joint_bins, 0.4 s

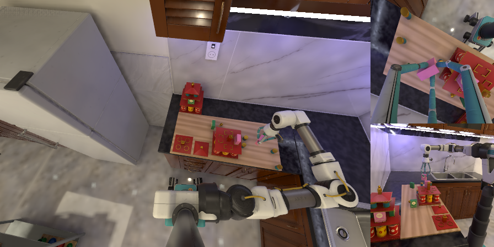R joints 77 89 -78 98 -93 91 109, 398 -522 210, -3 -5 -100, 19 98 -5, 25, tips 0 -19 199, 16 9 199, -17 10 199. Torso joints 481. Base. Camera 38 -12 1137, 46 2 -89, 2 -100 -1

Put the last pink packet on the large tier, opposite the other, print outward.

141 94 142 149 130 166 132 15 128 128 128 128 128 128 128 128 128 128 128 128 128
